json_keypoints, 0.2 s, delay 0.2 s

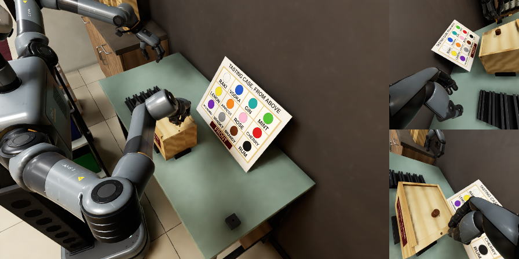R 497 -45 212, 3 2 -100, 68 73 3, 2, tips 17 36 123, 24 51 123, 6 58 125, -14 43 56. L 501 365 220, 1 0 -100, -83 56 0, 35, tips 16 -21 123, 26 -73 124, 6 -72 124, -13 -40 66. Base. Camera 347 -656 911, 21 60 -77, 94 -34 -1
{"right": {"points": [493.8, -47.5, 331.9, 490.0, -53.2, 211.6, 504.9, -37.2, 212.4], "thumb": [16.8, 36.0, 123.1], "index": [23.8, 50.7, 123.5], "middle": [5.6, 58.1, 125.0], "ring": [-13.5, 42.6, 56.4]}, "left": {"points": [499.8, 364.6, 340.3, 478.0, 380.1, 220.1, 523.2, 349.6, 220.4], "thumb": [16.4, -21.3, 123.1], "index": [25.9, -72.6, 124.3], "middle": [5.6, -72.0, 124.3], "ring": [-13.1, -40.1, 66.5]}, "base": [0.0, 0.0, 0.000]}

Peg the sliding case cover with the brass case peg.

{"right": {"points": [492.3, -46.4, 318.8, 489.2, -50.7, 198.5, 502.9, -36.1, 199.3], "thumb": [17.8, 49.7, 118.2], "index": [23.8, 48.4, 122.6], "middle": [5.6, 46.2, 119.1], "ring": [-13.4, 42.6, 56.3]}, "left": {"points": [499.8, 365.4, 340.1, 477.8, 380.6, 220.0, 523.2, 350.7, 220.2], "thumb": [16.5, -21.4, 123.1], "index": [26.0, -73.0, 124.2], "middle": [5.6, -72.0, 124.4], "ring": [-13.1, -39.8, 66.4]}}
